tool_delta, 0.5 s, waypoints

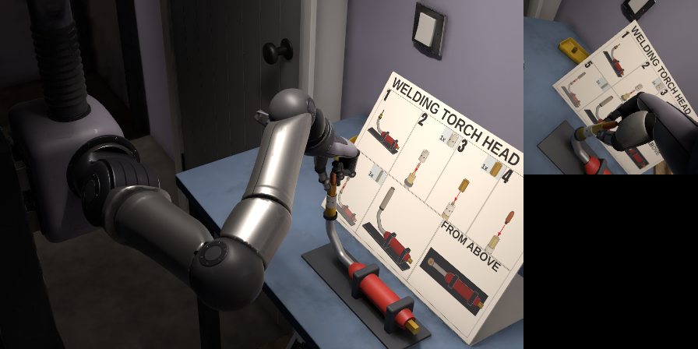R 116 720 982, 0 100 0, 84 0 55, 3, tips 11 28 104, 13 48 106, 5 37 57, -8 34 50. Base. Camera 894, 0 58 81, 100 1 0

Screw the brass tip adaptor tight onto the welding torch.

R499499500500500545498t503517494i503482492m500500497r500501497
